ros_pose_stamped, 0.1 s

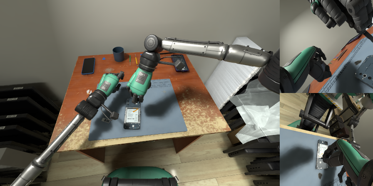R 429 -4 845, 11 5 -99, -89 45 -7, 0, tips 13 38 124, 21 48 122, 4 54 123, -9 33 67, -19 34 62. L 549 96 824, 73 -26 -63, -52 38 -76, 10, tips 17 -29 107, 18 -65 108, 6 -43 74, -10 -40 66, -21 -40 60. Base. Head 0 44. Camera 149 0 1257, 60 0 -80, 0 -100 0
right_pose: {position: {x: 0.4292, y: -0.0039, z: 0.8448}, orientation: {x: -0.522, y: 0.851, z: -0.006, w: 0.059}}
right_gripper: {position: 0.0000}
right_thumb: {thumb_x: 0.0127, thumb_y: 0.0382, thumb_z: 0.1245}
right_index: {index_x: 0.0206, index_y: 0.0481, index_z: 0.1225}
right_middle: {middle_x: 0.0041, middle_y: 0.0541, middle_z: 0.1228}
right_ring: {ring_x: -0.0088, ring_y: 0.0326, ring_z: 0.0672}
right_little: {little_x: -0.0193, little_y: 0.0341, little_z: 0.0624}
left_pose: {position: {x: 0.5486, y: 0.0955, z: 0.8242}, orientation: {x: -0.450, y: 0.783, z: -0.326, w: 0.279}}
left_gripper: {position: 0.0104}
left_thumb: {thumb_x: 0.0173, thumb_y: -0.0289, thumb_z: 0.1066}
left_index: {index_x: 0.0178, index_y: -0.0654, index_z: 0.1081}
left_middle: {middle_x: 0.0059, middle_y: -0.0432, middle_z: 0.0739}
left_ring: {ring_x: -0.0097, ring_y: -0.0399, ring_z: 0.0658}
left_little: {little_x: -0.0209, little_y: -0.0395, little_z: 0.0595}
base: {forward: 0.0000, left: 0.0000, turn_left: 0.000}
head: {pan: 0.003, tilt: 0.766}

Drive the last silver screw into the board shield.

right_pose: {position: {x: 0.4284, y: -0.0039, z: 0.8454}, orientation: {x: -0.511, y: 0.858, z: -0.006, w: 0.059}}
right_gripper: {position: 0.0004}
right_thumb: {thumb_x: 0.0110, thumb_y: 0.0461, thumb_z: 0.1217}
right_index: {index_x: 0.0203, index_y: 0.0466, index_z: 0.1220}
right_middle: {middle_x: 0.0047, middle_y: 0.0490, middle_z: 0.1203}
right_ring: {ring_x: -0.0090, ring_y: 0.0326, ring_z: 0.0668}
right_little: {little_x: -0.0183, little_y: 0.0342, little_z: 0.0626}
left_pose: {position: {x: 0.5485, y: 0.0954, z: 0.8243}, orientation: {x: -0.450, y: 0.784, z: -0.326, w: 0.279}}
left_gripper: {position: 0.0103}
left_thumb: {thumb_x: 0.0173, thumb_y: -0.0284, thumb_z: 0.1068}
left_index: {index_x: 0.0178, index_y: -0.0647, index_z: 0.1080}
left_middle: {middle_x: 0.0058, middle_y: -0.0433, middle_z: 0.0741}
left_ring: {ring_x: -0.0097, ring_y: -0.0403, ring_z: 0.0651}
left_little: {little_x: -0.0207, little_y: -0.0395, little_z: 0.0597}
base: {forward: 0.0000, left: 0.0001, turn_left: 0.000}
head: {pan: 0.004, tilt: 0.766}
